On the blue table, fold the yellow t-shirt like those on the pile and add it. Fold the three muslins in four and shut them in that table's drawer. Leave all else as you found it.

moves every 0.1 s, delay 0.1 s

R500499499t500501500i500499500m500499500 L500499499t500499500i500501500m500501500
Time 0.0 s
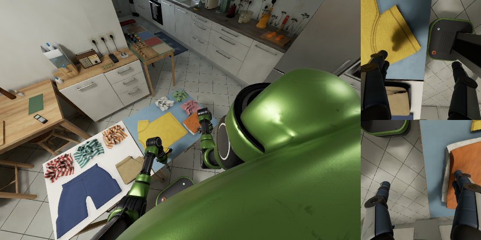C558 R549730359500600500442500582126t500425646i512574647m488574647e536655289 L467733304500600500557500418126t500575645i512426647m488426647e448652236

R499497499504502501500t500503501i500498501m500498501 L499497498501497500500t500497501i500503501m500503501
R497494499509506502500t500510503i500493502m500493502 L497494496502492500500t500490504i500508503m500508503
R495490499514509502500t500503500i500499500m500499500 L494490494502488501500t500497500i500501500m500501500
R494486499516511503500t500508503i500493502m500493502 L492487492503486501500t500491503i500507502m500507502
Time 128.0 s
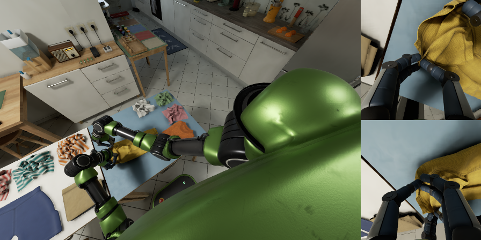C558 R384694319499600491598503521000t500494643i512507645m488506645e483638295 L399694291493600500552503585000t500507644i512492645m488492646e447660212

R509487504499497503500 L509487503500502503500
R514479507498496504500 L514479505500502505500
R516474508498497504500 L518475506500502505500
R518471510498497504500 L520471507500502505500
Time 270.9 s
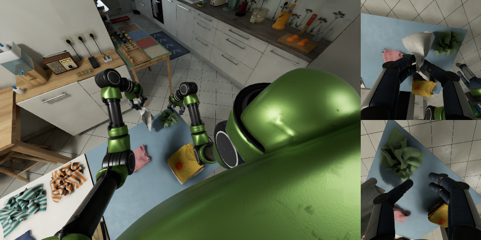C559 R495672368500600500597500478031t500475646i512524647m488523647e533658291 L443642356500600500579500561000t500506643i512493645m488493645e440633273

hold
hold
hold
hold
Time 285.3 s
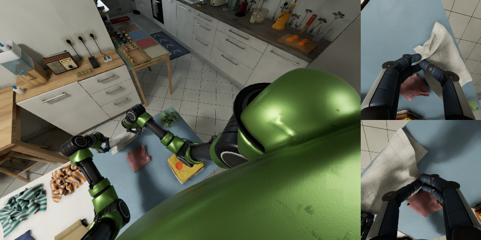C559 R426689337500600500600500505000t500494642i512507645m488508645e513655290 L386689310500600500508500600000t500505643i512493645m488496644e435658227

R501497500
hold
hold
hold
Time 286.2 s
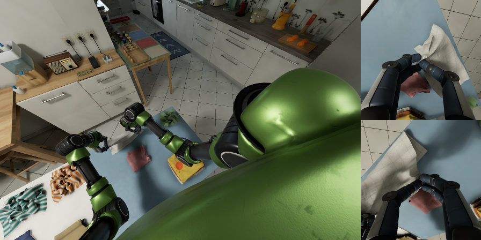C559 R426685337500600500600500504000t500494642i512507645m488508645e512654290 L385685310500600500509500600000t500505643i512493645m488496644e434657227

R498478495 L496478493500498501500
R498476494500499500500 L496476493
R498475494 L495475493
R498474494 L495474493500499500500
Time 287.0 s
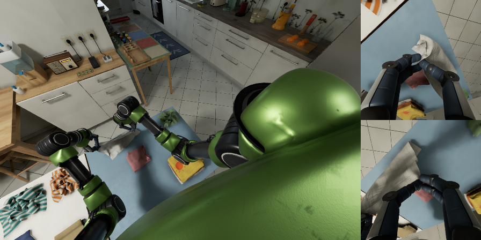C559 R424669333500600500600500505000t500495642i512505644m488508645e507652292 L382669305500600501505499600000t500505643i512493645m488496644e430656230

R498477492 L496477492500499500500
R498477492 L497476491500499500500
R498476490m500495498 L497476490
R498476490 L497476489500499500500
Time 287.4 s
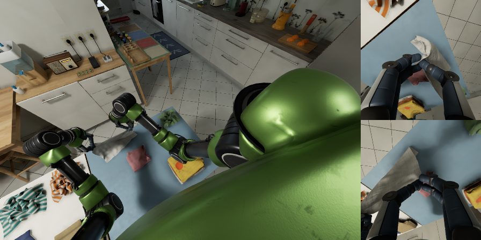C559 R423662331500600500600500506000t500495642i512505644m488508645e504651293 L381662303500600500504500600000t500505643i512493645m488496644e428655232

R498476489 L496476489500498500500
R498476489500499500500 L497476489
R498476489 L497476489
R499477490 L497477490500499500500
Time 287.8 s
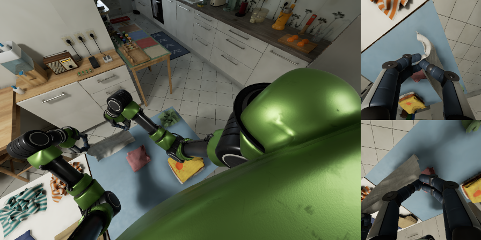C559 R422655328500600500600500506000t500495642i512505644m488508645e501649293 L379655300500600500502500600000t500505643i512493645m488496644e425654233

R499479490 L497478490
R499481491 L498481490500498500500
R499483492 L499483491
R500486493 L499485493
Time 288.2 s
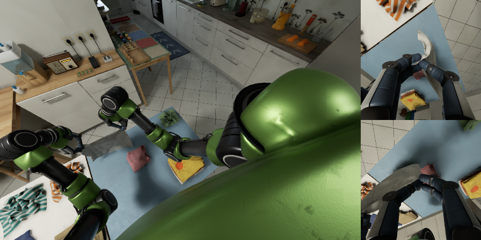C559 R421647324500600500600500507000t500495642i512505644m488508645e497647294 L378647296500600500501500600000t500505643i512493645m488496644e422652235

R500488494 L499488494499499500500
R501492496500499500500 L500492496
hold
hold
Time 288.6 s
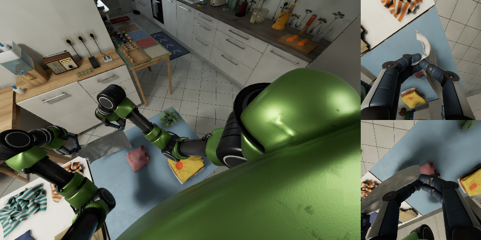C559 R421644323500600500600500507000t500495642i512505644m488508645e495646294 L377644295500600500500500600000t500505643i512492645m488496644e420651236

hold
hold
hold
L502499500
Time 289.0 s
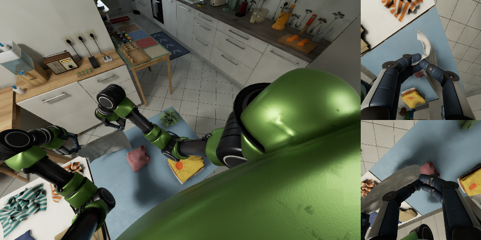C559 R421644323500600500600500508000t500495642i512505644m488508645e495646294 L377644295500600500500500600000t500505643i512492645m488496644e420651236

R502499500
hold
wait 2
R501500500 L501503499
R501501500 L501508498
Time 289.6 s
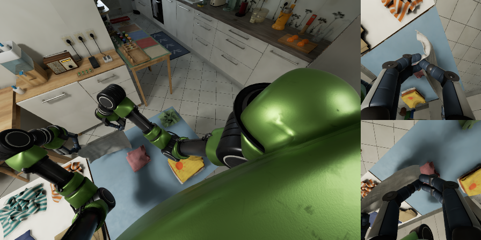C559 R421644323500600500600500507000t500495642i512505644m488508645e495646294 L378644295500600500500500600000t500505643i512492645m488496644e420651236

R501503500 L502515497
R501504500 L502518496
R501505500 L502520496
R501506500 L501520497
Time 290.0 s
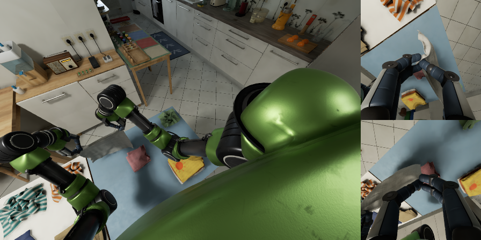C559 R421645323500600500600500507000t500495642i512505644m488508645e496646294 L378648294500600500500500600000t500505643i512492645m488496644e422653234

R501508501 L500520499
R500510503 L499519501
R499513505 L498519503
R498517507500499500500 L496518506
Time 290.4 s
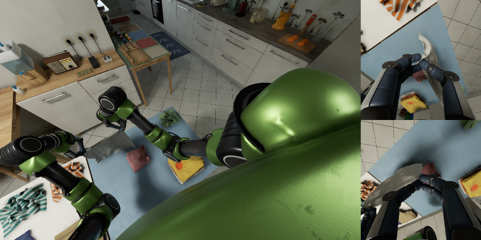C559 R420647323500600500600500507000t500495642i512505644m488508645e497647293 L377655294500600500500500600000t500505643i512492646m488496644e425655231

R497520508 L495518508
R496521510 L494518510
R495521511 L493517510
R495520512 L493516511
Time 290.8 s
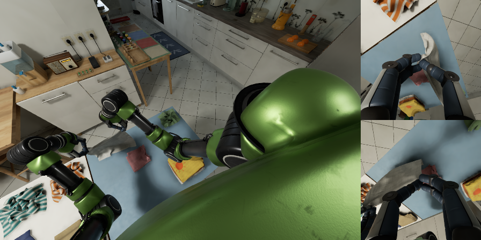C559 R419653325501600500600499508000t500495642i512505644m488508645e498648293 L376660296500600500500500600000t500505643i512492646m488496644e426655230

R494519512500499500500 L493516511
R494518513 L492516512
R493517514 L491516513
R493516516 L490515515
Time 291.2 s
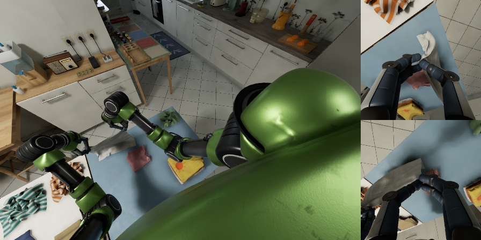C559 R417660330501600500600499509000t500495642i512505644m488508645e499648294 L373666300500600499500501600000t500505643i512492646m488496644e426655231

R492516517501499501500 L490515516
R491516518 L489514517
R491516518 L489514517
R490515519 L489513517
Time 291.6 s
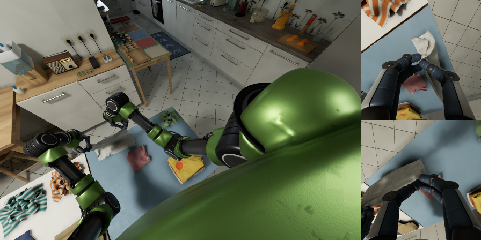C559 R414666335501600500600499510000t500495642i512505644m488507645e498647296 L370672305501600499500501600000t500505643i512492646m488496644e424654233

R491514519500499500500 L489512517
R491513519 L489511517
R491512519 L489511518
R489512519 L489510519
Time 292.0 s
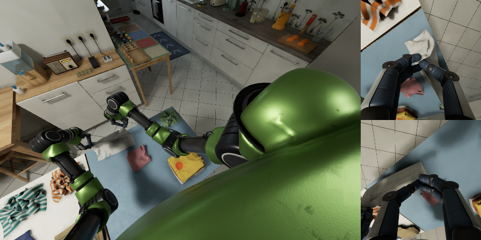C559 R410670340501600500599499511000t500495642i512505644m488507645e496645299 L367676310501600499500501600000t500505643i512492646m488496644e422652236

R489512519t500503499m500497499 L489510519
R489511520t500498504i500500503m500500503 L489509519
R489510519500499501500 L489508518
R490509518t500499503i500499502m500499502 L490507518
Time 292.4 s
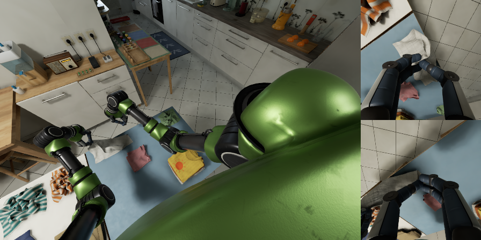C559 R406675347501600500599499511000t500496643i512505645m488506645e493642302 L362680317500600499500501600000t500505643i512493646m488496644e419649240

R491508516t500502499i500497499m500497499 L491506515
R494506512t500506498i500495498m500495498 L494505512
R497503507t500507496i500494497m500494497
R499501503501499500500t500504498i500496498m500496498 L499500503
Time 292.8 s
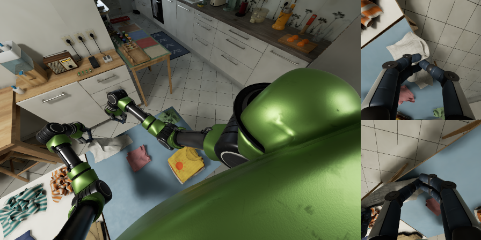C558 R403675356500600500599500512000t500495645i512505647m488505647e490635309 L358679325500600499499501600000t500505643i512493646m488496644e416643246

Rt500501500i500498500m500498500
Ri500498500m500498500
Ri500498499 L501499499
Rt500501499i500499499m500499499
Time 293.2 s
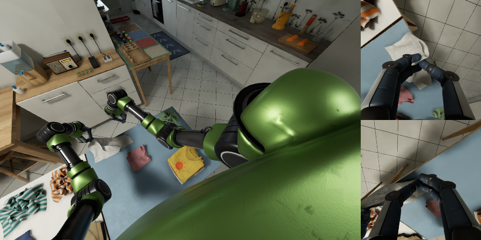C558 R402675357500600501599499513000t500495645i512504647m488504647e489634310 L358680326500600500499500600000t500505643i512493646m488496644e416643247

Rt500501499
hold
Rt500502499i500498499m500498499
Rt500503499i500497499m500497499
L501499500
hold
Rt500502499i500498499
Rm500498499
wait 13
R502501493500501500500
R502504486500502500500t500500499i500500499m500500499
R502507477500503500500t500494500i500505500m500505500
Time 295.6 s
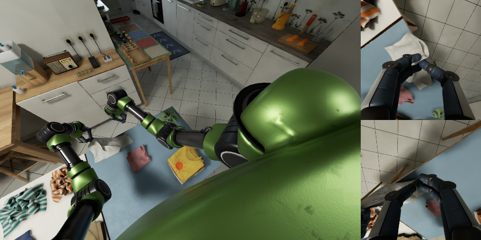C558 R402675357500600501599499513000t500495645i512504646m488504646e489634309 L358680326500600500499500600000t500505643i512493646m488496644e416643247

R502508472500504501500
R502510467500504501500t500490501i500510501m500510501
R501512465500504500500t500495501i500505501m500505501
R500513464499504500500t500493500i500508500m500508500
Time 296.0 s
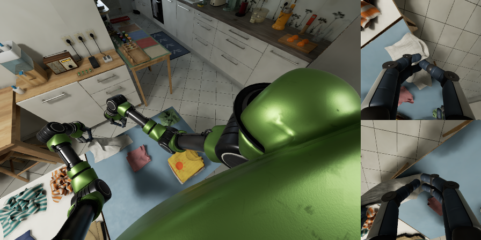C558 R402678348500600501600500509003t500489645i512509646m488509646e492638304 L358680326500600500499500600000t500505643i512493646m488496644e416643247

R499514465499504500500t500496500i500504500m500504500
R497514466t500494500i500506500m500506500
R496516466500503500500
R493517466500503500500t500496500i500505500m500505500
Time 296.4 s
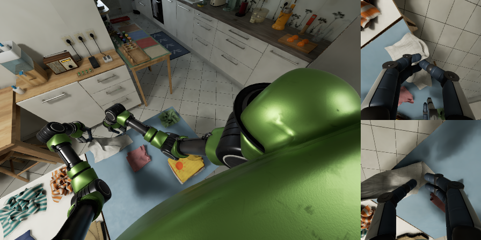C559 R402686335500600500600500505016t500483645i512516647m488516647e495646294 L358683323500600500500500600000t500505643i512493646m488496644e416646244

R492519466500503500500t500497500
R491520466500503500500t500496500i500504500m500504500
R491519468500503501500t500496500i500504500m500504500
R493517473500503501500t500496500i500504500m500504500
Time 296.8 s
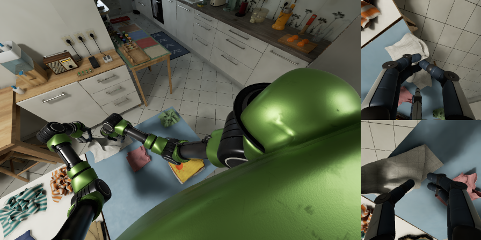C559 R399693323500600500600500501026t500478645i512521647m488521647e496647289 L358683323500600500500500600000t500505643i512493646m488496644e415646244

R495513479500503501500
R497508486
hold
hold
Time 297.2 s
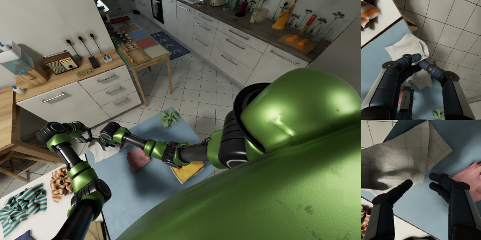C559 R397697316500600500600500498033t500474645i512525647m488525647e496648286 L358683324500600500500500600000t500505643i512493646m488496644e416646244

R501499499500500500500
hold
R501499500
R500502500
R499508501
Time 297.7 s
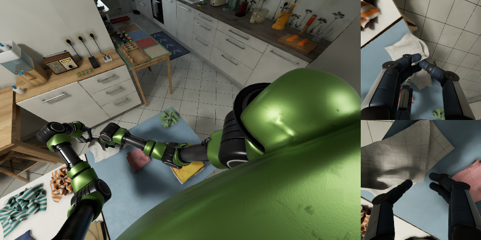C559 R396698315500600500600500497034t500474646i512525647m488525647e496648286 L358683324500600500500500600000t500505643i512493646m488496644e415646244

R498514502
R498518503
R499518503
R500515501
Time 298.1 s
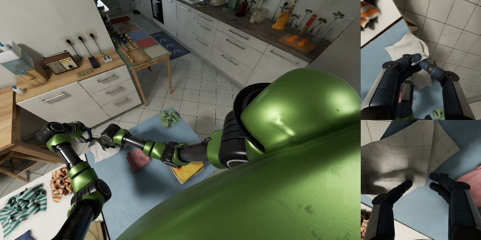C559 R395703315500600500600500497034t500474646i512525647m488525647e495648286 L358683324500600500500500600000t500505643i512493646m488496644e415646244

R501511500
R501507500
R500505500t500502499i500498499m500498499
R498502500t500506499i500495499m500495499
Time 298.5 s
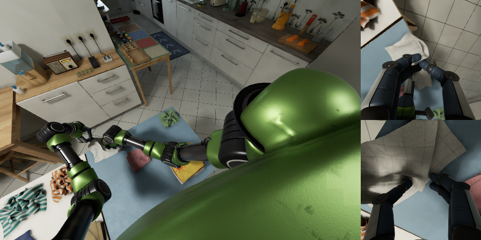C559 R395707316500600500600500497034t500474645i512525647m488525647e495648286 L358683324500600500500500600000t500505643i512493646m488496644e416646244

R497500500t500501500i500499500m500499500
Rt500503499i500497499m500497499
R498499500t500507498i500494499m500494499
R498499500t500510497i500492498m500492498
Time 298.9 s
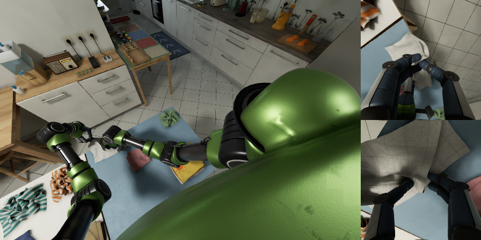C559 R394707316500600500600500497027t500478644i512521646m488522646e494647287 L358683324500600500500500600000t500505643i512493646m488496644e416646244

hold
R499499499t500506499i500494499m500494499
R499499499
R498499500t500503500i500496500m500496500
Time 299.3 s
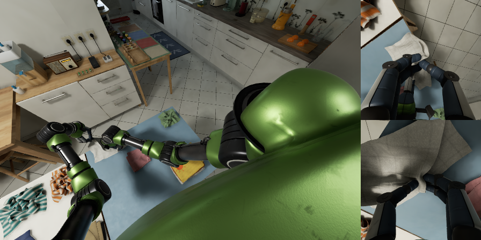C559 R393707316500600500600500497009t500487642i512514644m488514644e493646287 L358683324500600500500500600000t500505643i512493646m488496644e416646244

Rt500503500i500496500m500496500
R499499500t500503499
R499499500t500504499i500496499m500496499
hold
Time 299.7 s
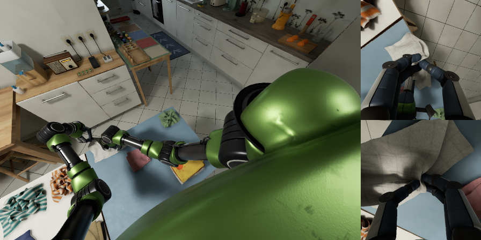C559 R392707316500600500600500497002t500491642i512510644m488510644e492646287 L358683324500600500500500600000t500505643i512493646m488496644e416646244

R499499500t500503500i500497499m500497499
R499499500
Rt500502500i500498500m500498500
Ri500498500m500498500
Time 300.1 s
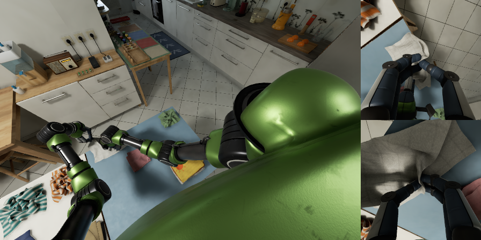C559 R391707316500600500600500497000t500494642i512507644m488507644e491645287 L358683324500600500500500600000t500505643i512493646m488496644e416646244

Rt500502500m500497500
Rt500503499i500497499
Rm500497499
Ri500497499
R501499499m500497499
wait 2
Rt500504499
R502498501
R503494504500498500500i500497499
R504489509500495500500i500496499m500496499
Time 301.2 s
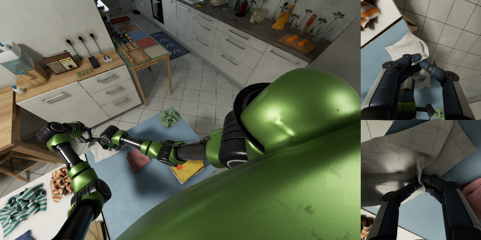C559 R391707316500600500600500497000t500494642i512506644m488507645e491645287 L358683324500600500500500600000t500505643i512493646m488496644e416646244

R506483513500493500500
R507479517500492500500
R508476520500493500500t500505498m500495498
R508475522500493500500
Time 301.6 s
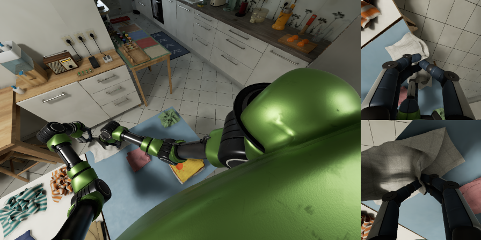C559 R393702320500600500600500505000t500494643i512506645m488506645e491645289 L358683324500600500500500600000t500505643i512493646m488496644e416646244

R509476523500493500500
R508477523500492500500i500495498
R508479523500492500500 L501499498
R507480523500491500500 L501499496
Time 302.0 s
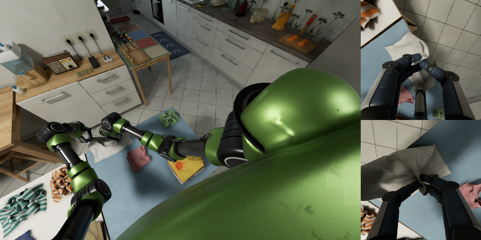C559 R395694328500600500599500513000t500494643i512506645m488506645e491644293 L358683323500600500500500600000t500505643i512493646m488496644e416646244

R507481525500491500500 L499500493
R506482525500491500500 L498500491
R506483525500491500500 L498500490
R506484523500491500500 L498500489
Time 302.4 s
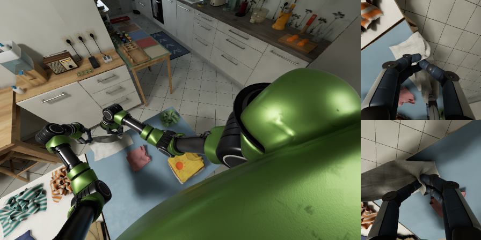C559 R397688336500600500597500523000t500494643i512506645m488506645e490642297 L357683321500600500500500600000t500505643i512493646m488496644e416647243

R505487520500491500500 L498500490
R504489515500491500500 L499500492
R503493510 L500500495
hold
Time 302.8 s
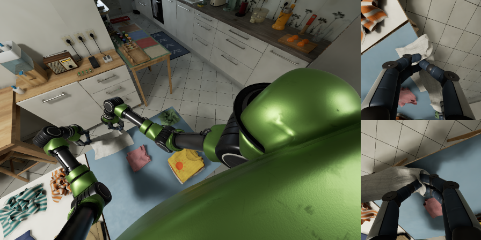C558 R398681345500600500594500533000t500494643i512506645m488506645e488635305 L356680321500600500499500600000t500505643i512493646m488496644e416644244

hold
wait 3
R504501497500499500500 L502501497
R506503494500498500500 L503502495
R508505491500497500500 L505505492
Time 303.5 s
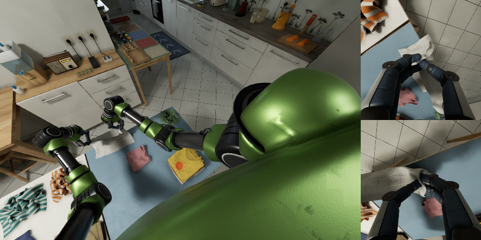C558 R398680346500600500594500535000t500494643i512506645m488506645e488634306 L356681321500600500499500600000t500505643i512493646m488496644e416644244

R509506489500497500500i500496499 L506506490
R510508488500497500500 L508508488500501500500
R511510487500497500500 L508510488
R511510487500497500500 L508510488
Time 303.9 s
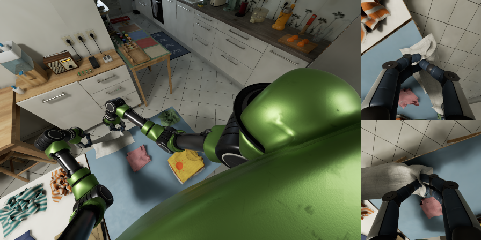C558 R400682343500600500593500538000t500494643i512506645m488506645e490637304 L357682319500600500499500600000t500505643i512493646m488496644e418646241

R511512487500497500500i500496498 L507511488500501501500
R510512488500497500500 L507512488
R510514488500497500500 L507514489
R509516489500497500500 L507516489500501500500
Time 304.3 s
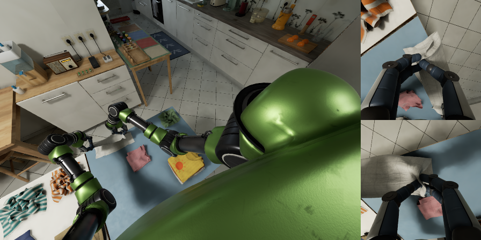C559 R403690336500600500591500541000t500493643i512505645m488506645e494644298 L360690311500600500501500600000t500505643i512493646m488496644e421652235

R509518490500497500500 L506517490
R509518491500497500500 L506518490500501500500
R508517492500497500500 L506517491
R507516493 L505516493
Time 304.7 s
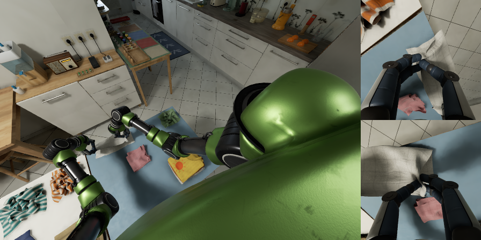C559 R406696332500600500590500544000t500493643i512505645m488506645e496646296 L362696308500600500502500600000t500505643i512493645m488496644e424654232

R507515495500498500500 L504515494
R506514496 L503514495
R506514496 L502513495
R505512497500499500500 L502511496
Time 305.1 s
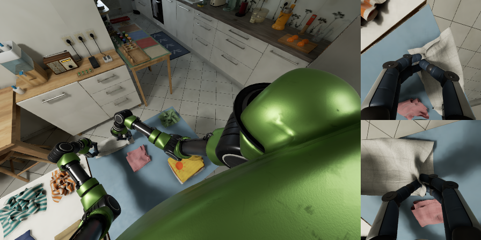C559 R407700331500600500589500546000t500493643i512505645m488506645e498647295 L363701306500600500503500600000t500505643i512493645m488496644e426655230

R504509497 L501509496
R503505498
hold
R502501500
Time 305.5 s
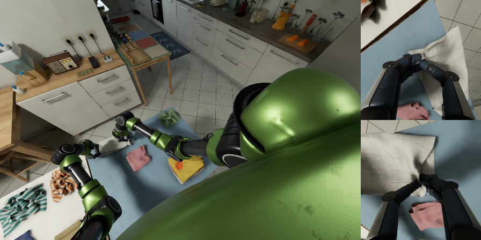C559 R408704329500600500588500547000t500493643i512505645m488506645e499648294 L364705305500600500503500600000t500505643i512493645m488496644e426655229

hold
hold
hold
R502500500t500506498i500497499m500496499 L501499499500502500500t500496499i500505498
R502501500t500501500i500501500m500501500 L501500499500504500500t500501501i500501500m500497501
